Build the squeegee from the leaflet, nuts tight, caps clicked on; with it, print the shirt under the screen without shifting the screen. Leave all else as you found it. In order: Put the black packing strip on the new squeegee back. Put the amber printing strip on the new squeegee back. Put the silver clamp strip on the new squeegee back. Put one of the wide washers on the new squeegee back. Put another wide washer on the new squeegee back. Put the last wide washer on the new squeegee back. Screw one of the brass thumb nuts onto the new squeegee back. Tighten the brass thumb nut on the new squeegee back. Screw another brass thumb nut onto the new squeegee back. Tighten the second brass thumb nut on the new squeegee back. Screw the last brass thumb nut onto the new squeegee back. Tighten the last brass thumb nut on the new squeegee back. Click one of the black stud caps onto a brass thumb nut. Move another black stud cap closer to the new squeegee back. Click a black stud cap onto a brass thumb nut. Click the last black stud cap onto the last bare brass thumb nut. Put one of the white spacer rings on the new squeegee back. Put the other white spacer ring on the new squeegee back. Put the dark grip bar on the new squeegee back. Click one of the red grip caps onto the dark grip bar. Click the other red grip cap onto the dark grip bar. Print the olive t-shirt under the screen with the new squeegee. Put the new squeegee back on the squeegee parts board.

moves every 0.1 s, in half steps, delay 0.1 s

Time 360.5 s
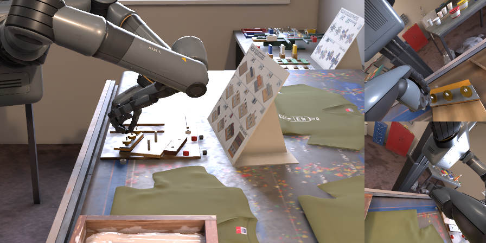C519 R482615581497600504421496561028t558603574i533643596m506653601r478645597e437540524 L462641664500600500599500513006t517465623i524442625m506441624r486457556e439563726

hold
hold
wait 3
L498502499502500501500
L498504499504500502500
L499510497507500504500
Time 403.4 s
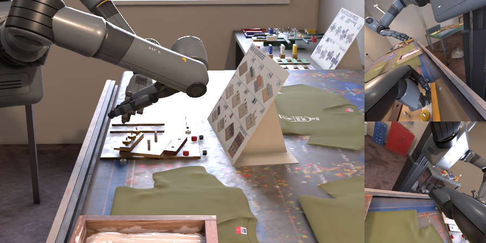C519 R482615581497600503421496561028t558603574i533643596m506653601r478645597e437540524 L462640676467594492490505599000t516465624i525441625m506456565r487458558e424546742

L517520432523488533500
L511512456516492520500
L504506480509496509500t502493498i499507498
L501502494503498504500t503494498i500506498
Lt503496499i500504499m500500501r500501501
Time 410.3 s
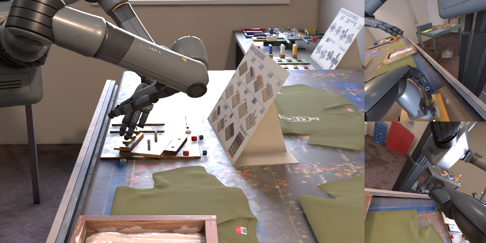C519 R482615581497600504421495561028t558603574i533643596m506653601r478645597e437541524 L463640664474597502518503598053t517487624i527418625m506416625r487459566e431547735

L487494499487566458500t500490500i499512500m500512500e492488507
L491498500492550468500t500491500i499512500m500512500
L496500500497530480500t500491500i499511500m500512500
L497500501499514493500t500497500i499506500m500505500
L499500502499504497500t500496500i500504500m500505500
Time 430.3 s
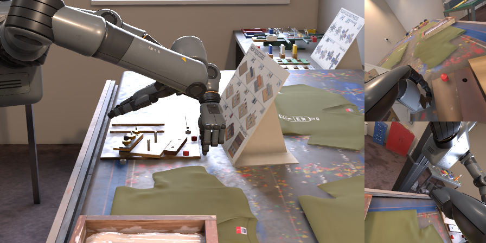C519 R482615581497600504421496561028t558603574i533643596m506653601r478645597e437540524 L520658666492599493472504596002t517468623i524443624m506456572r487460564e443577713

Lt501494499i500504499m500500497
Lt501495499i500503499m500500497r500500497
L500504500t501497499i500501500m500500497r500499498
L500502500i500501500m500500499r500499500
L500494500t500498500i500501500m500500502r500500502
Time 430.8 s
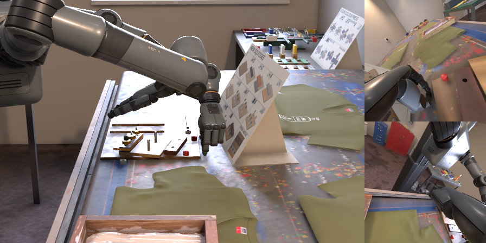C519 R482615581497600504421496561028t558603574i533643596m506653601r478645597e437540524 L520658666492599493472504596003t517468623i524442625m506456567r487459560e443577713

L496480503498502499500t500499500m500500503r500500503
L488468514495506493500i500501499m500500503
L474462527489512483500m500500503r500500502
L457462540485518473500r500501502
L443468549483524465500
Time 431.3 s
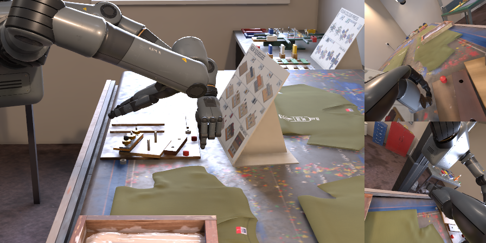C519 R482615580497600504421495561028t558603574i533643596m506653601r478645597e437540524 L517651669500599488479511597003t517469624i525441624m506456571r487459563e438570727

L435476555482528458500i500501500m500500501
L433486559482530454500e412514593
L433498559485530453500i500502500
L434508557487530454500
L435516555488526455500
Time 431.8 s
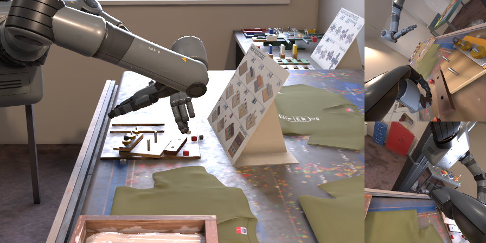C519 R482615581497600504421495561028t558603574i533643596m506653601r478645597e437540524 L501647684534589470513528595003t517469624i525441625m506456573r487460564e415574751

L441524552492522457500
L448528544494520462500i500501500
L457526536495516468500
L470518525497510476500r500500501
L486510513498506487500
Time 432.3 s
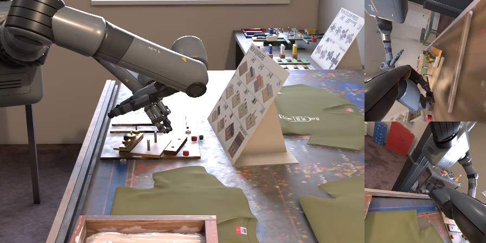C519 R482615581497600504421496561028t558603574i533643596m506653601r478645597e437540524 L488652696556570456539524589003t517469624i525441625m506456573r487460564e399582758

L494504506500502496500
Lm500500501
hold
hold
hold
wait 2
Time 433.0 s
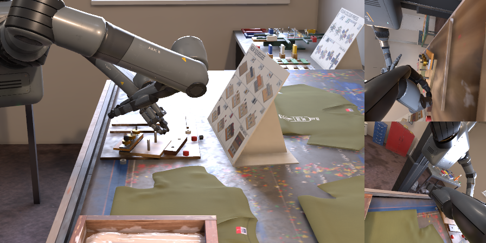C519 R482615581497600504421496561028t558603574i533643596m506653601r478645597e437540524 L487652697558568455541523588003t517469624i525441625m506456574r487460565e398582758

hold
L500506500
L500510500
L500514500
L500512500
L500510500
L500506500
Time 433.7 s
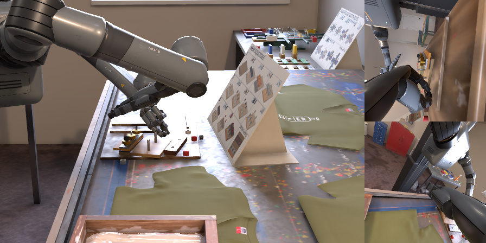C519 R482615581497600504421496561028t558603574i533643596m506653601r478645597e437540524 L487655697558568455541523588003t517469624i525441625m506456574r487460565e399584757

hold
L498502499
hold
hold
hold
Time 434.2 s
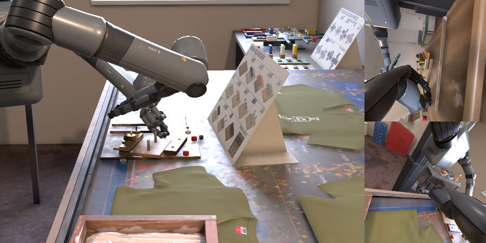C519 R482615581497600504421496561028t558603574i533643596m506653601r478645597e437540524 L487656697558568455541523588003t516469624i525442625m506456574r487460565e399584757

Lt501499500
Lt501500500i500501500
Lt500501500i500499500
Lt500502500i500498500
Lt500503500i500497500
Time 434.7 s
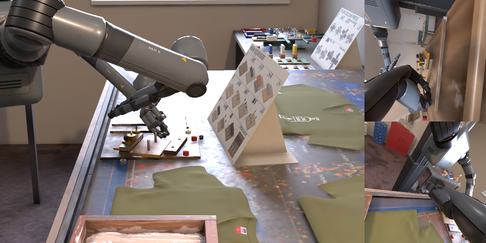C519 R482615581497600504421496561028t558603574i533643596m506653601r478645597e437540524 L487656697558568455541523588004t516469623i525441625m506456574r487460565e399584757

Lt500504500i500497500
Lt501507500i501493500
Lt501508501m500500501r500500501
Lt502508501
Li500499500r500500501
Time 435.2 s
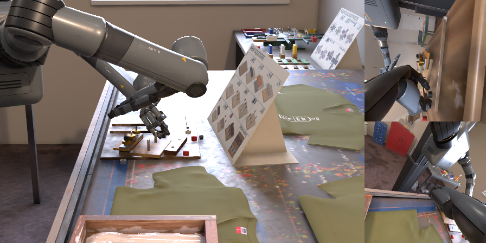C519 R482615581497600504421496561028t558603574i533643596m506653601r478645597e437540524 L487656697558568455541523588012t515473623i525434625m506456574r487460566e399584757

Lt503506501r500500501
hold
Lt503506501
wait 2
L501502503t503506501
L501498503
L503488504499500502500t503505500
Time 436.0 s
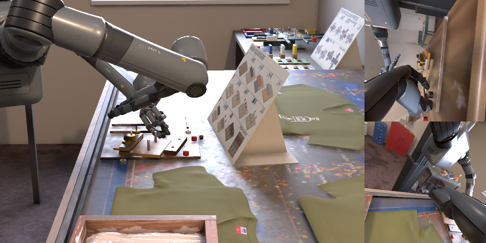C519 R482615581497600504421496561028t558603574i533643596m506653601r478645597e437540524 L487655697558568455541523588015t517477624i525433625m506456574r487460567e399584757

L507478504500498504500t501499500i500501500
L524468502501492519500t499494499i499504499
L543464501505484537500t499489498i499508498m500500498r500500498
L568472501510472556500t499495500i500501500m500500501r500499500
L590484502516460570500t500498500i500501500m500500501r500499500e604444452
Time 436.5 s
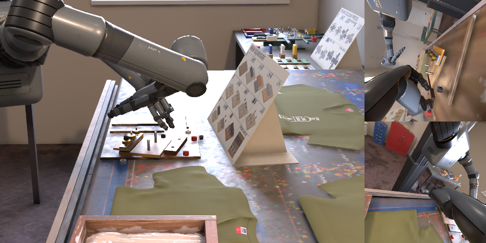C519 R482615581497600503421496561028t558603574i533643596m506653601r478645597e437540524 L495648698543583464524528593007t517471623i525439624m506456574r487460566e408577755

L602494502522452576500t499501501i500496501r500500501
L601498503528448573500
L586504502530454562500
L568504501528462548500
L541504500519476527500
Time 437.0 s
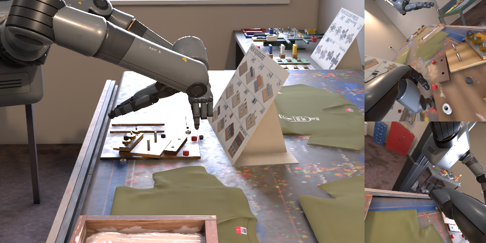C519 R482615581497600503421496561028t558603574i533643596m506653601r478645597e437540524 L517649699495600495472504596010t517472624i525435625m506456575r487460567e436570730

L521500500511488513500
L506502501
hold
hold
hold
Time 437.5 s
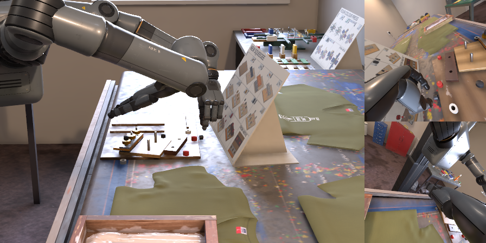C519 R482615581497600504421496561028t558603574i533643596m506653601r478645597e437540524 L520649699489599499467497594010t517472624i525435625m506456575r487460567e439572725

hold
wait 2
L497506501
L496516500
L494528499
L494534499500502500500
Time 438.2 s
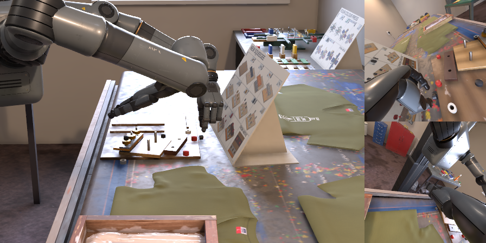C519 R482615581497600504421496561028t558603574i533643596m506653601r478645597e437540524 L519652699489599499467497594010t517472624i525435625m506456575r487460567e439574725

L496532500
L496524500
L498516499
L498510499t500496500i500503500
hold
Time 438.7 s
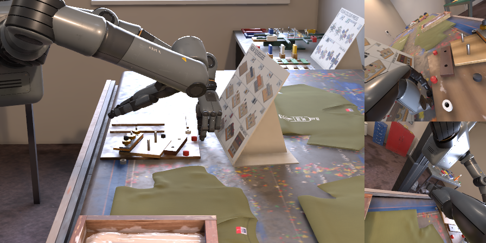C519 R482615581497600504421496561028t558603574i533643596m506653601r478645597e437540524 L519658699489599499468497595009t517472624i525436625m506456575r487460567e439578723

Lt501493498i500506498m500500498r500500498
L499502502t501489497i499511497m500500497r500500497
Lt501490497i499510497m500500497r500500497
Lm500500497r500500497
Lm500500497r500500497
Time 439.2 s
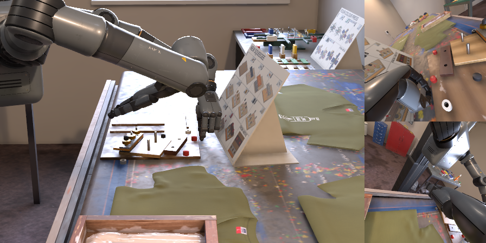C519 R482615581497600504421496561028t558603574i533643596m506653601r478645597e437540524 L518658699489599499468497595000t516465622i525441624m506456572r487460563e439578723

Lm500500497r500500497
Li499508497m500500497r500500497
Lm500500497r500500497
L500498500
L500492500m500500497r500499498
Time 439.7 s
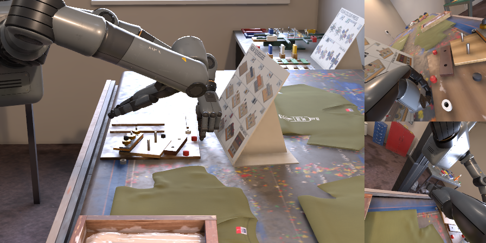C519 R482615581497600504421496561028t558603574i533643596m506653601r478645597e437540524 L518658699489599499468497595000t516465623i525441624m506456567r487460559e439578723

L496480503499502497500
L492472507496504491500
L475464516493508476500t502492498m500499498r500499499
L460462523488512459500
L442468530485518441500
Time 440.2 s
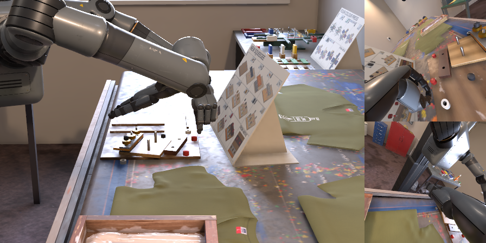C519 R482615581497600504421495561028t558603574i533643596m506653601r478645597e437540524 L514651701506600495474507596001t516465623i525441624m506455564r487458557e430568738

L432484536483522431500
L429500538486524426500
L436514538489522430500
L446524532493516439500
L459528525495510451500
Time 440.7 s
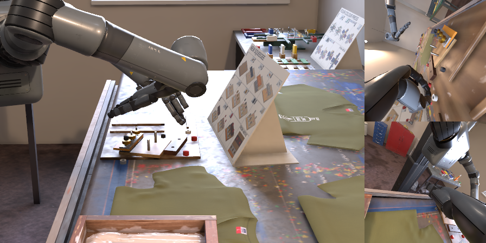C519 R482615581497600504421495561028t558603574i533643596m506653601r478645597e437540524 L500650711561576478504525597001t516465623i525441624m506455563r487458557e397581758

L474520513498506471500
L487512507499504486500
hold
hold
hold
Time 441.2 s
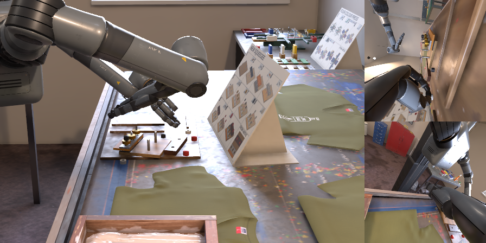C519 R482615581497600504421496561028t558603574i533643596m506653601r478645597e437540524 L497652713570567475511525596001t516465623i525441624m506455563r487458557e391586759

hold
L498506499
L498512499
L500514500
L500512500
L500510500t503492498r500499500
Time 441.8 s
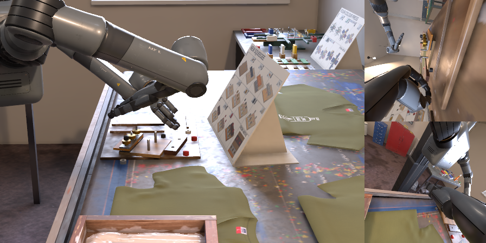C519 R482615581497600504421496561028t558603574i533643596m506653601r478645597e437540524 L497655713570567475511525596001t516465623i525441624m506455563r487458557e391588758

L500506500
hold
L498502499
hold
hold
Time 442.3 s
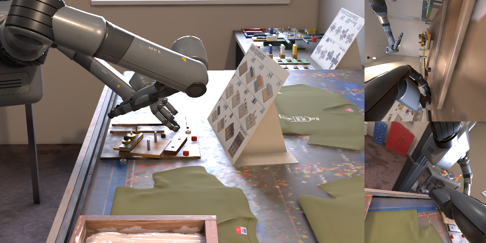C519 R482615581497600504421496561028t558603574i533643596m506653601r478645597e437540524 L497656712570567475511525596001t516465623i525441624m506455563r486457557e391588758

hold
Lt503494498i500506498
Lt501498500i500502500
Lt500501500i500499500
Lt500502500i500499500
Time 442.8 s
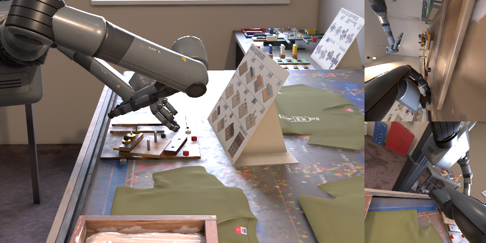C519 R482615581497600504421496561028t558603574i533643596m506653601r478645597e437540524 L497656712570567475511525596001t516466623i525440624m506455563r486457557e391588758

Lt500502500i500498500
Lt500503500i500498500
Lt501505500i500497500
hold
Lt501505501i500499500
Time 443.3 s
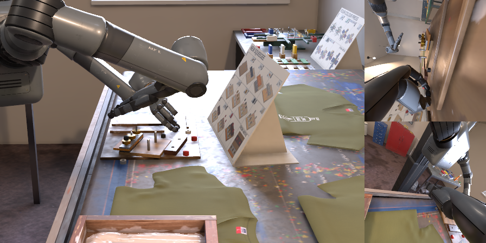C519 R482615581497600504421496561028t558603574i533643596m506653601r478645597e437540524 L496656712570567475511525596005t515468622i525437624m506455563r486457557e391588758

Lt501505501
hold
Lt502505501
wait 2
L501498503
L501492503
L501478503
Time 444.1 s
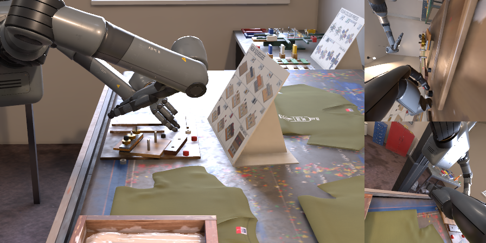C519 R482615581497600504421496561028t558603574i533643596m506653601r478645597e437540524 L497655712570567475510525596010t517473623i525436624m506455563r486457557e391588758

L500468500m500500501r500500501
L501472498t499500500i500499500m500501505r500501505
L501482498i500498500m500500506e500486504
Lm500500506r500501505e505490503
Lm500500506r500501505
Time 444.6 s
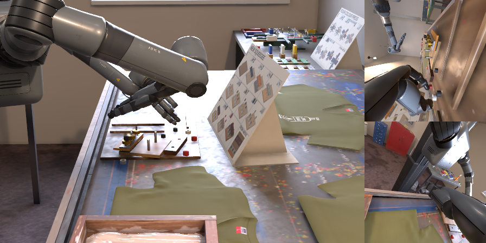C519 R482615581497600504421496561028t558603574i533643596m506653601r478645597e437540524 L497649712570567475510525596012t516474623i525435624m506456569r487458562e391584760

Li500499500m500500505r500501504
Lm500500504r500501503
Li500499501m500500502
Lt500504501i501494502m500500505
Lt500516503i502483503m500495523
Lt500529501i503469500m500472543
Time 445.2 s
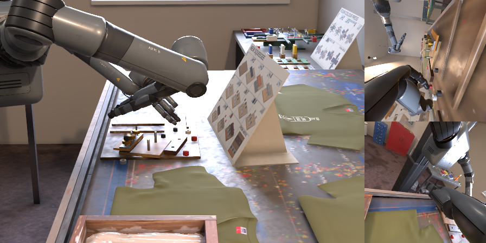C519 R482615581497600504421496561028t558603574i533643596m506653601r478645597e437540524 L497649712570567475511525596016t516476624i526430626m506456577r487459566e391584760

Lt501532498i503468498m500448543
Lt501524496m500448526
Li501490497m500462507
Lm500482500
hold
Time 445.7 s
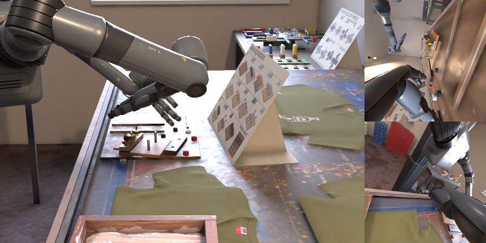C519 R482615581497600504421496561028t558603574i533643596m506653601r478645597e437540524 L497649712570567475511525596096t517511622i529397624m506398625r487459566e391584760

Lt500493501i500501500m500502499
L500498500503502504500t500487502i499505500m500510500
L503496499507504508500t500484501i499510500m500512500
L506494497518512521500t500487500i499507499m500513500
L510490494531522540500t500490500m500512500
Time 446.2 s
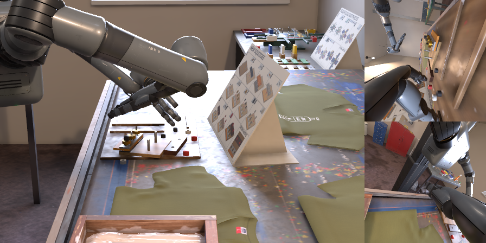C519 R482615581497600503421496561028t558603574i533643596m506653601r478645597e437540524 L497649712566571476512522597076t517498624i528407627m506404625r487459566e395580759

L517488494541532559500t500488500i500505499m500512500
L521490495545540571500t500485500i499509499m500512500
L520490497540540568500i499510500m500512500
L518492496531534560500t500490500i499511500m500512500
L511494497521522541500t500492500i499512500m500512500
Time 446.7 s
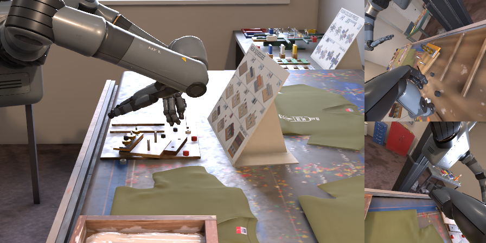C519 R482615581497600503421496561028t558603574i533643596m506653601r478645597e437540524 L499648711515599493537501593042t517480624i527419625m506423625r487459566e429567740

L505496496511512522500t500492500i499512500m500511500
Lt500497500i499512500m500505500
L498500499501502503500t500497500i499506500m500504500
Lt500501500i500501500m500501500
Lt500495499i500501499m500504499
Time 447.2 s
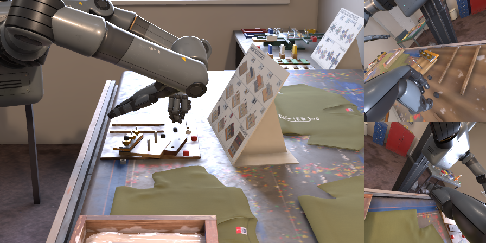C519 R482615581497600503421496561028t558603574i533643596m506653601r478645597e437540524 L500648711500600500545500589021t517472624i525434625m506435625r487459566e434570733

Lt500499500m500501500
Lt500496499i500504499m500502499
Lt500493498i500505499m500503499r500500497
Lt500501500i500498501m500499500r500500501
Lt500502501i500499501
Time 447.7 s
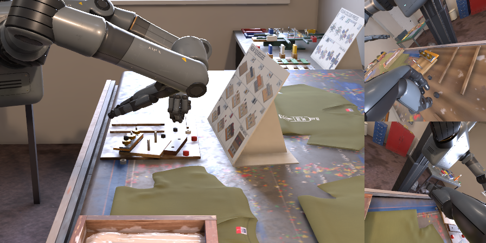C519 R482615581497600504421496561028t558603574i533643596m506653601r478645597e437540524 L500648711500600500545500589012t517467622i525438624m506439624r487459565e434570733

hold
hold
L495506502
L491512504
L486522504
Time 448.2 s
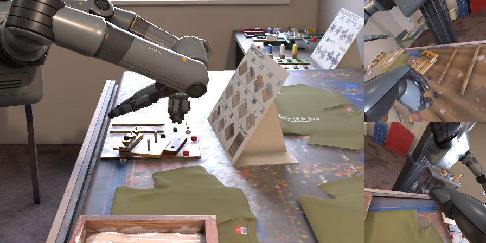C519 R482615581497600504421496561028t558603574i533643596m506653601r478645597e437540524 L499649711500600500545500590017t517470624i525436625m506436624r487459567e434570734

L484528505
L486528504
L494524503
L498516499
L501508498t500497500i500502500m500502500
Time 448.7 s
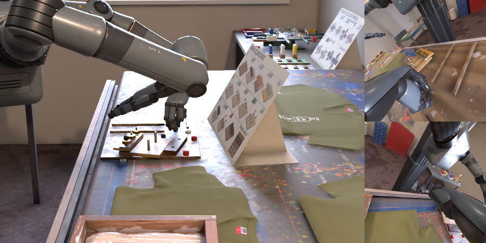C519 R482615581497600504421496561028t558603574i533643596m506653601r478645597e437540524 L496656712500600500545500590017t517470624i525436625m506436624r487459567e433573734

L500504500t500494500i500505500m500504500
Lm500504500
Lt500494500i499506500m500504500
Lt500496500i499506500m500504501
Lt500498499i500501499m500501500
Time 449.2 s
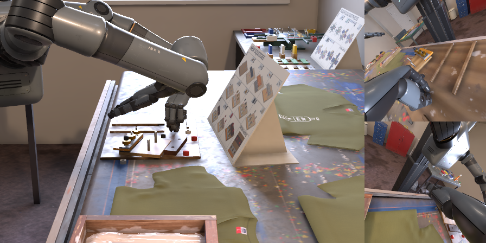C519 R482615581497600504421496561028t558603574i533643596m506653601r478645597e437540524 L496656712500600500545500590008t517466625i525441625m506441625r487459567e433573734

Lt501494498i500502499m500501499r500500499
Lt501489496i500503498m500503497r500500497
Lt501487496i500505498m500504498
Lt501489497i500506498r500500497
Lr500500497
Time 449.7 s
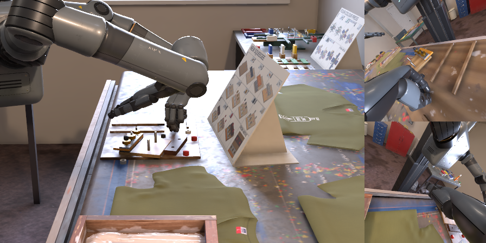C519 R482615581497600504421496561028t558603574i533643596m506653601r478645597e437540524 L496656712500600500545500590006t517464623i525441625m506441624r487459564e433573734

Lm500505498r500500497
Lr500500497
hold
L500498500r500500497
L500494500
L495482493500502500500
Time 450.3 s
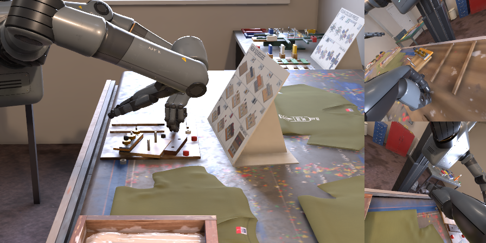C519 R482615581497600504421496561028t558603574i533643596m506653601r478645597e437540524 L496656712500600500545500590006t517464624i525441625m506441624r487459559e433573734

L488468484500506500500r500499498
L475454470500512500500
L460448453500516500500
L449448440500520500500r500499499e482440520
L440456430499524502500e487442511
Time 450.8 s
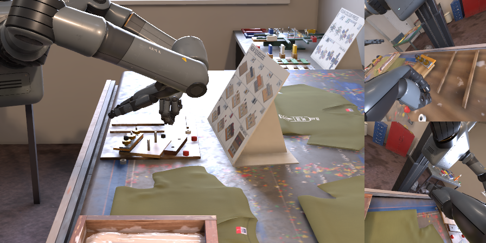C519 R482615581497600504421495561028t558603574i533643596m506653601r478645597e437541524 L490645704500600500553500585006t517464624i525441625m506441624r487458557e429560740

L437468424499528502500e494458503
L436480421499528502500e499470497
L437492424499528502500
L440500430499526502500
L449506440499522502500
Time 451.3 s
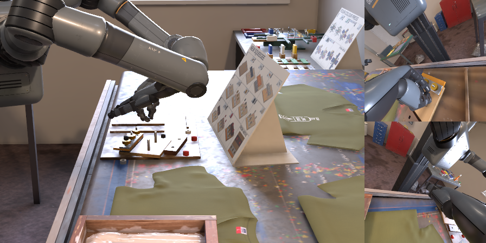C519 R482615581497600504421495561028t558603574i533643596m506653601r478645597e437540524 L472640684500600500573500569006t517464624i525441625m506441624r486458556e429552739

L458510452500516500500
L472508468500512500500
L486504483
hold
L498500499497500501500
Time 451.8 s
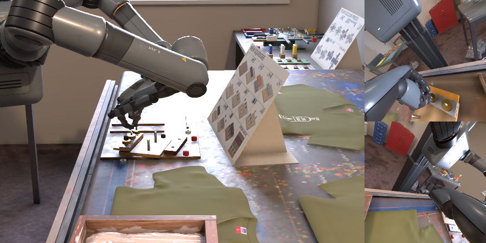C519 R482615581497600504421496561028t558603574i533643596m506653601r478645597e437540524 L464641675500600501580499560006t517464624i525441625m506441624r486458556e431552737

L500500500
hold
hold
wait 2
L499504502
L501508503499500502500
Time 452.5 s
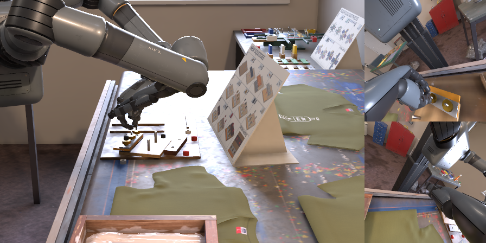C519 R482615581497600504421496561028t558603574i533643596m506653601r478645597e437540524 L464641675500600500580500560006t517464624i525441625m506441624r486458556e431553737

L502510501
L502510501497500501500
hold
hold
hold
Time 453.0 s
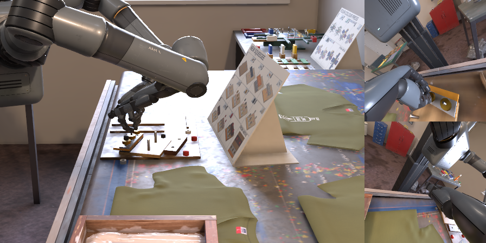C519 R482615581497600504421496561028t558603574i533643596m506653601r478645597e437540524 L465643675499600498580502560006t517464624i525441625m506441624r486458556e431554737

hold
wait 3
L498502499499500502500
L498504499498500504500
L500506500
L502506501499500502500
